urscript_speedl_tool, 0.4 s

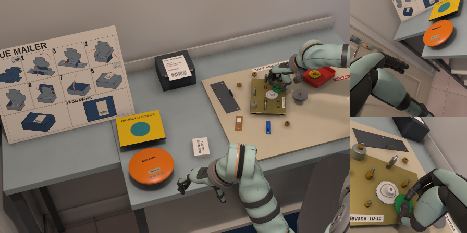R 242 1189 1269, -8 100 -5, -76 -3 65, 2, tips 14 27 91, 15 47 93, 5 38 53. L -16 1028 740, 0 100 0, 92 0 -40, 81, tips 13 10 103, 18 -89 104, 3 -89 105. Base. Camera 1222, -6 71 70, 100 8 0

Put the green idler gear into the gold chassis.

speedl(in_tool([0.001, 0.001, 0.000, 0.00, 0.00, 0.00]), a=5) # right
rq_move(229) # right
set_thumb([-0.003, -0.019, 0.004]) # right
set_index([-0.003, 0.023, 0.002]) # right
set_middle([0.000, 0.000, 0.003]) # right
speedl(in_tool([0.000, -0.001, 0.000, 0.00, 0.00, 0.00]), a=5) # left
rq_move(0) # left
set_thumb([0.000, 0.000, 0.000]) # left
set_index([0.000, 0.000, 0.000]) # left
set_middle([0.000, 0.000, 0.000]) # left
set_base([0.000, 0.000, 0.000])
